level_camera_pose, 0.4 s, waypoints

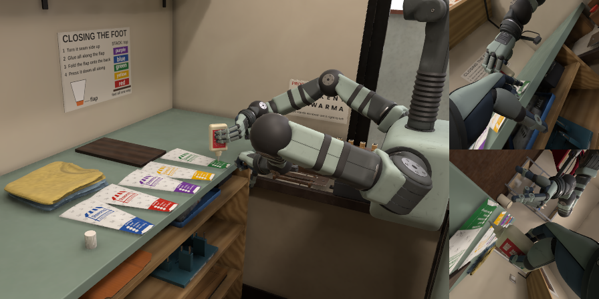R -2 436 1269, -93 26 -26, 27 -1 -96, 23, tips 13 18 105, 18 54 106, 3 53 105, -10 52 102. L 84 526 1201, -28 86 42, 47 51 -72, 61, tips 12 10 103, 13 -89 104, 5 -37 63, -9 -34 55. Base. Camera 1331, 2 35 94, 100 -4 0
R500609567407526474527499404023t500500500i500500500m500500500r500500500 L521632550472586542547551428061t500500500i500500500m500500500r500500500 B500500500

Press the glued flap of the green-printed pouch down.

R499611568409526468533499406008t499515497i499492498m501495498r500499500 L520633554470586541550551430060t500499500
